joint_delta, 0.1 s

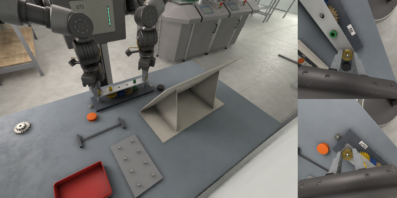R joints 111 19 -111 111 -70 14 128, 479 -136 932, 0 0 -100, -80 59 0, 28. L joints 119 12 -125 111 -54 17 -129, 481 119 933, 0 0 -100, -71 70 0, 27. Torso joints 681. Base. Camera 1010 -214 1401, -57 40 -71, 52 85 6

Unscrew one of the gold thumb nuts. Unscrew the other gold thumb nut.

R517495475503524507184492 L481511532497462493807490 B500500500
